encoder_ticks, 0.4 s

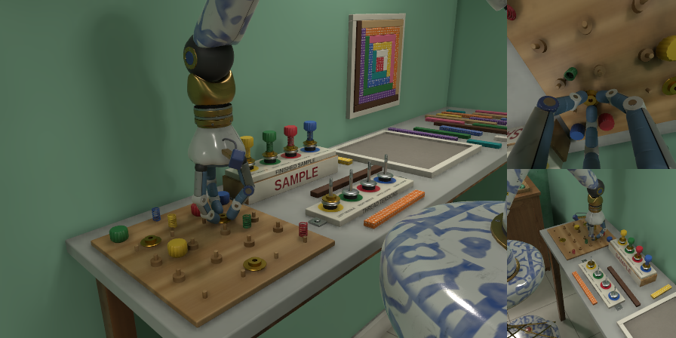R joints -31 40 -13 102 12 40 -39, 496 172 25, 0 -1 -100, 63 78 -1, 17, tips 0 -16 146, 14 8 146, -15 9 146. Torso joints 528. Base. Camera -80 468 314, 80 -51 -32, -54 -84 -4
1691,2500,1904,3214,2183,2498,1607,17,0,-16,146,14,8,146,-15,9,146,528,0,0,2048

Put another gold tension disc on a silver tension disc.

1692,2487,1902,3218,2180,2507,1607,1,0,-10,143,7,4,142,-6,4,143,528,0,0,2048
